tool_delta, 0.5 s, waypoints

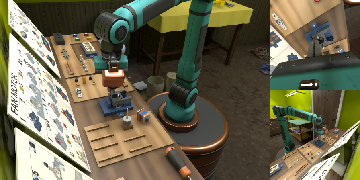R -57 484 699, 0 100 0, 99 0 17, 2. Camera 565, 4 57 82, 100 -7 0

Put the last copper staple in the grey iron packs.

R500499509500500499498
